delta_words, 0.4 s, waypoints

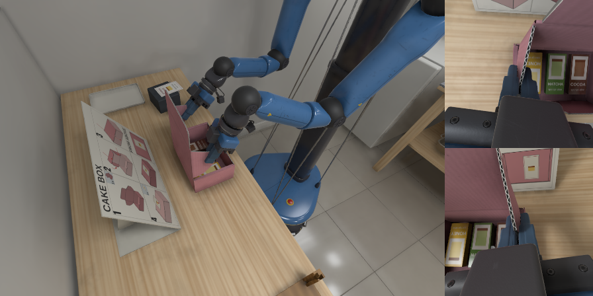R -120 587 634, -64 63 -44, -58 0 82, 7. L -18 567 423, -42 90 -14, -32 0 95, 7. Base. Camera 745, 3 77 63, 100 -4 0

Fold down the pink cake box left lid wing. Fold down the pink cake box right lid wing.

R right 11 down 7 near 6 tipnear 3 cw 10 tipleft 4 close 1 L right 4 down 6 away 13 tipnear 2 ccw 10 tipleft 5 close 1 B500500500
